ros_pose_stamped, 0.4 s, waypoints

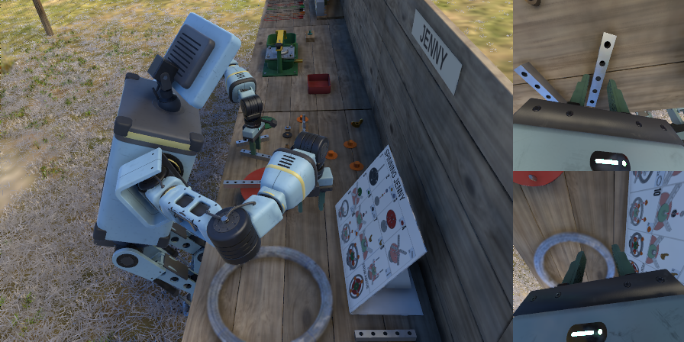R 469 -330 1045, 0 0 -100, 99 -12 0, 48. L 392 210 894, 0 0 -100, -60 -80 0, 34. Base. Camera 239 -1089 1811, 9 78 -62, 98 -18 -8
right_pose: {position: {x: 0.4689, y: -0.3302, z: 1.0446}, orientation: {x: 0.750, y: 0.662, z: -0.001, w: 0.001}}
right_gripper: {position: 0.0481}
left_pose: {position: {x: 0.3916, y: 0.2096, z: 0.8938}, orientation: {x: 0.949, y: -0.314, z: 0.001, w: 0.002}}
left_gripper: {position: 0.0337}
base: {forward: 0.0000, left: 0.0000, turn_left: 0.000}

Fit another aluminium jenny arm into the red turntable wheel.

right_pose: {position: {x: 0.4688, y: -0.3303, z: 1.0446}, orientation: {x: 0.750, y: 0.662, z: -0.001, w: 0.001}}
left_pose: {position: {x: 0.3914, y: 0.2094, z: 0.8766}, orientation: {x: 0.948, y: -0.318, z: 0.001, w: 0.002}}
base: {forward: 0.0000, left: 0.0001, turn_left: 0.000}
